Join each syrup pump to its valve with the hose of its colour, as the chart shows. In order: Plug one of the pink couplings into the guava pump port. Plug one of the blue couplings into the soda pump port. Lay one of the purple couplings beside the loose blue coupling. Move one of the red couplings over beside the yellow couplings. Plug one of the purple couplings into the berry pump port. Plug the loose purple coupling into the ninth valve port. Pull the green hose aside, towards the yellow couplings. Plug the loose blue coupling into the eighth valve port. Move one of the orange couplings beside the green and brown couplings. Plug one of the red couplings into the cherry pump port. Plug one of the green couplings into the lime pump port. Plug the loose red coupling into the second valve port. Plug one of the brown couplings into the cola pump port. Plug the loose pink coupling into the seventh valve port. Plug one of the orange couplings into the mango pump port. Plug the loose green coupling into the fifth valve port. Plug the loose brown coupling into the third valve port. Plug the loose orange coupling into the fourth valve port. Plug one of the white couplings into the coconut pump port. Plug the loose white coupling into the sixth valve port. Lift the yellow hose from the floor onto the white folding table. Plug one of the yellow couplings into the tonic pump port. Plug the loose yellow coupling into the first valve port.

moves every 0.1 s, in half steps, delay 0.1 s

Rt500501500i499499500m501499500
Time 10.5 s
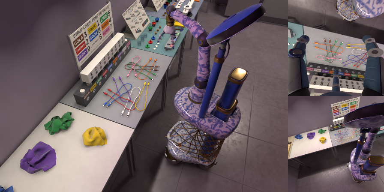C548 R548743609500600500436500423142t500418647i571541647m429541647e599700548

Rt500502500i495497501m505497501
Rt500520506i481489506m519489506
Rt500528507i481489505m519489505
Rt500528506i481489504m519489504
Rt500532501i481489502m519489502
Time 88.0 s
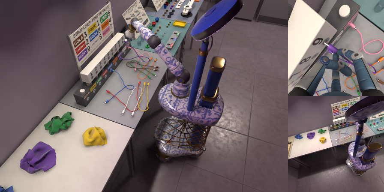C548 R461783672466590526589540479014t500528601i508506645m494503645e520727583

R508500497t500500499
hold
hold
hold
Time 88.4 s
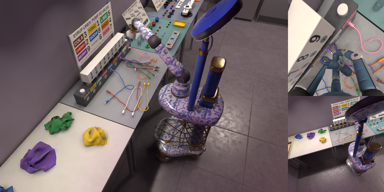C548 R462783671466590526589540479013t500528600i507505644m495502644e520726582

Rt500500501
hold
Rt500500502i499499500m501501501
Rt500500502i508503502m490506502
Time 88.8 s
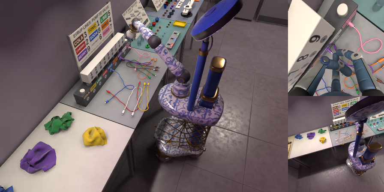C548 R462783671466590526589540479013t500528600i507505644m495502644e520726582

hold
hold
Rt500500498
hold
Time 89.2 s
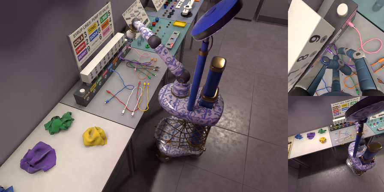C548 R462783671466590526589540479024t500528602i514508646m487508646e520726582

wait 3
Rt500500501
Rt500500502
hold
hold
R510502495
R518506492
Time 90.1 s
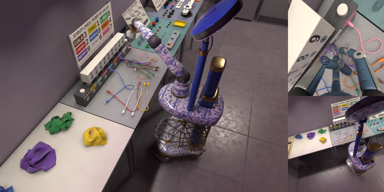C548 R462783671466590526589540479026t500528602i515508646m485508646e520726582

R525510491493504499500
R525518491484510499500
R524530495472520501500
R521542498459526503500
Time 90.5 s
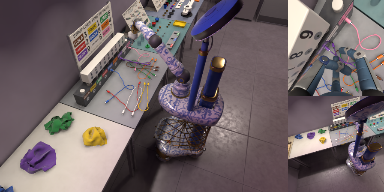C548 R467785669467592523589539474026t500528602i515508646m485508646e521725581

R512552505445532506500
R503560511434536509500
R498566514428538518500
R495568514430536525500
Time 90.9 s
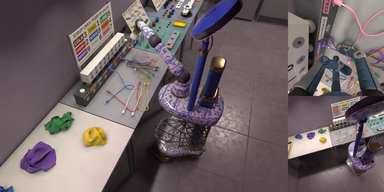C548 R469796669465594496578526443026t500528602i515508646m485508646e521735597

R493564510437530529500
R489560506449524529500
R483552498464518527500
R480546492475514521500
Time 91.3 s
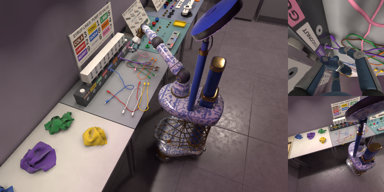C548 R467809670446577467560508420026t500528602i515508647m485508646e528751615

R476540488486508512500
R474534487
R475526485
R483520486
